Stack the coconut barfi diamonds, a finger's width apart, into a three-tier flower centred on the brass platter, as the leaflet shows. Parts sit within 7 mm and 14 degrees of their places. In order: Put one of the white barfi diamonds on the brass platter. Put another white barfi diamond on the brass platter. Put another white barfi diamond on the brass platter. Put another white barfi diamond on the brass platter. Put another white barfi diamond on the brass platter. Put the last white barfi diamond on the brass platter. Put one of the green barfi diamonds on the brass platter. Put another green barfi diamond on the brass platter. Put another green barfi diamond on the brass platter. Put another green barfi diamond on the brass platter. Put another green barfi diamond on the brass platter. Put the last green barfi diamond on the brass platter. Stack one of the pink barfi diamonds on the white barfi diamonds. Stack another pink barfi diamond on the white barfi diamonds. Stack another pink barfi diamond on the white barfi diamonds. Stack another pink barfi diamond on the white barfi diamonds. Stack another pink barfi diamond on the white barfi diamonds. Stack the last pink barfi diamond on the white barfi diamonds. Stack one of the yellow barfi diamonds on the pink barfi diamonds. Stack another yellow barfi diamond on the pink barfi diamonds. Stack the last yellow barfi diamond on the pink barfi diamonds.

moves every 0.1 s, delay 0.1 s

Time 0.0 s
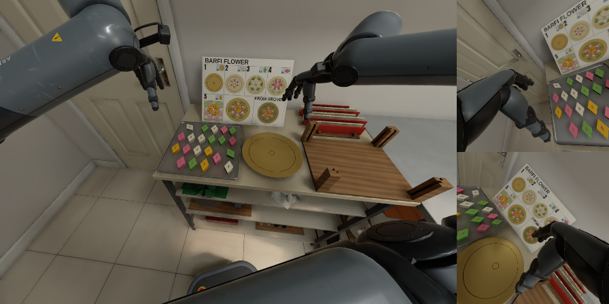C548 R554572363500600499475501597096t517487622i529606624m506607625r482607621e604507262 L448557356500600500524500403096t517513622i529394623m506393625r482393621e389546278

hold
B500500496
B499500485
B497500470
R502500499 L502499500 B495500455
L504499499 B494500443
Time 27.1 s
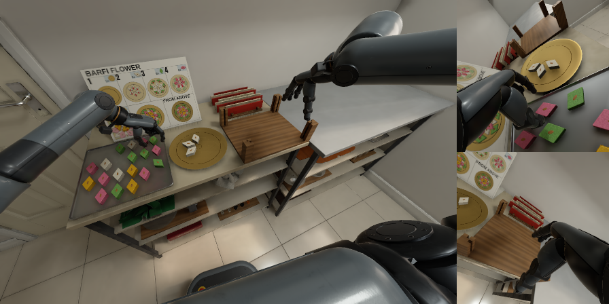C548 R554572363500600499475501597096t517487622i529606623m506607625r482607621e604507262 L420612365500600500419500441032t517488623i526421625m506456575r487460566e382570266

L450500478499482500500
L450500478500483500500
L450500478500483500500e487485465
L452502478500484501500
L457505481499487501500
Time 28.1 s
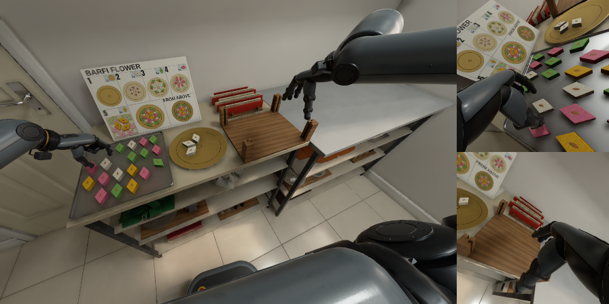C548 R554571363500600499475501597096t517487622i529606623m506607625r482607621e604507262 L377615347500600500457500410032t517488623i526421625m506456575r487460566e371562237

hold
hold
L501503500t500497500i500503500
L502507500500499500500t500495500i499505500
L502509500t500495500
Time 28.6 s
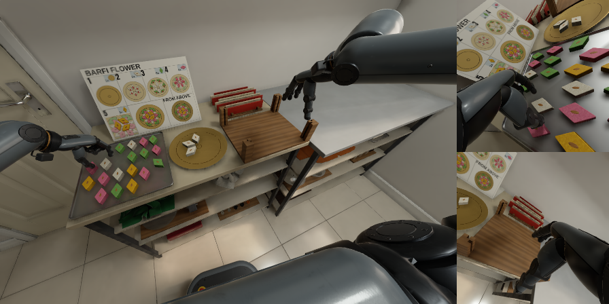C548 R554571363500600499475501597096t517487622i529606623m506607625r482607621e604507262 L377616347500600500457500410030t517486623i526422625m506456575r487460566e371562237

L501510500t500496500i499505500
L500508500t500496500i499505500
L500505500i499505500
Lt500497500i499505500
Lt500496500i499505500
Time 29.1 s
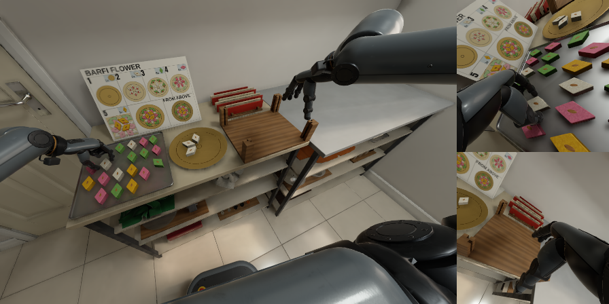C548 R554571363500600499475501597096t517487622i529606623m506607625r482607621e604507262 L378620347500600500457500410020t517480623i526430625m506456575r487460566e371564237

Li499506500
L500499500t500496500i499506500
L500493500t500499500i500503499
L501486501t501494499i500506498m500500498r500500498
L506482501t501493499m500500497r500500497
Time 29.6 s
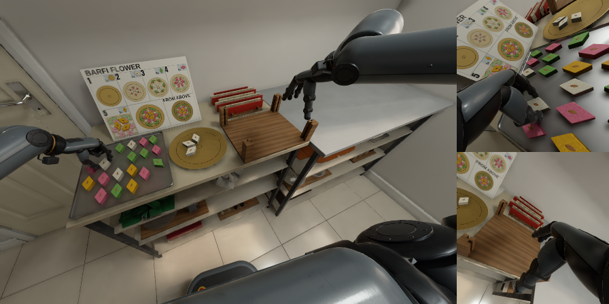C548 R554571363500600499475501597096t517487622i529606623m506607625r482607621e604507262 L378618347500600500457500410016t516479624i525435625m506456575r487460566e371564237

L513482502t501491498i499507498m500500497
L524485504t501492499m500500497r500500497
L535490506m500500497r500500497
L545495508m500500497r500500497
L551499509e503505514
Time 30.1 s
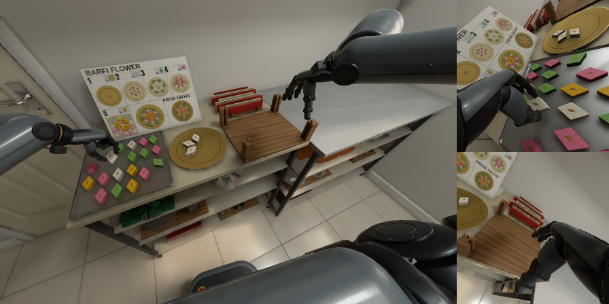C548 R554571363500600499475501597096t517487622i529606623m506607625r482607621e604507262 L391611349500600500457500410015t516477624i525435625m506456570r487460561e371562238

L552500509m500500497r500499498e504507516
L553500509e505509518
L553500509
L553500509m500499498r500499499
L552500509
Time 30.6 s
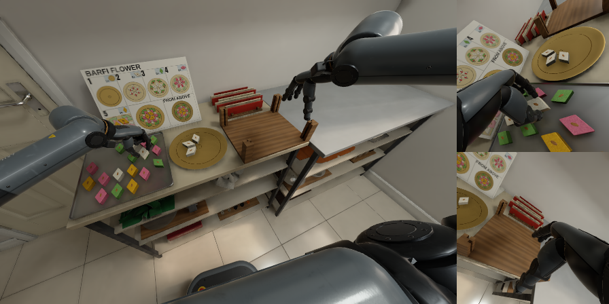C548 R554572363500600499475501597096t517487622i529606623m506607625r482607621e604507262 L420611354500600500457500410015t516477624i525435625m506456566r487459559e374567248

L552500509
L552500509
L552500509
L553500509
L551500509
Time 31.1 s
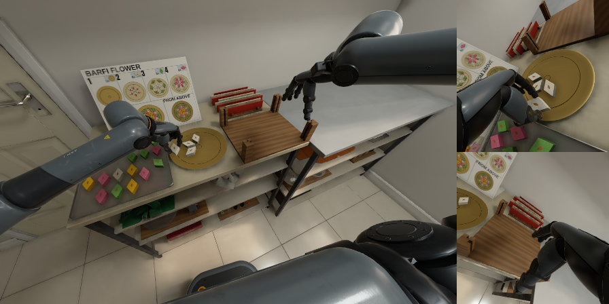C548 R554572363500600499475501597096t517487622i529606623m506607625r482607621e604507262 L449611359500600499457499410016t516477624i525435625m506455565r487458558e382574264

L547502508e523506527
L539506507e520505521
L527509504e515505514
L517511502
L508508501501499499500
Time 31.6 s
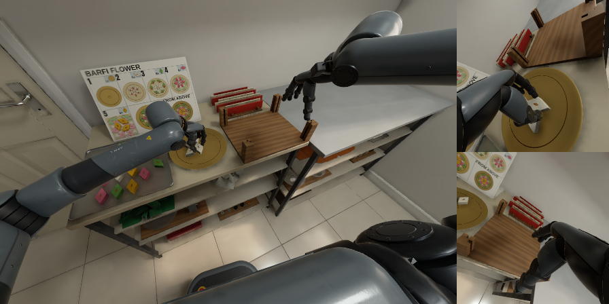C548 R554572363500600499475501597096t517487622i529606623m506607625r482607621e604507262 L469614362500600499457499410016t516477624i525435625m506455565r487458558e394578277

L501505500
hold
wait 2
L500500500
L500502501500498500500
L499504501500496500500
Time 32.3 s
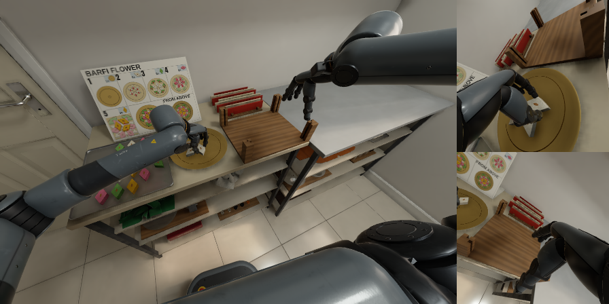C548 R554572363500600499475501597096t517487622i529606623m506607625r482607621e604507262 L471616362500600500458500409016t516477624i525435625m506455565r487458558e395580277

L499505500
L500506500
L500506500
L500505500
L500505500
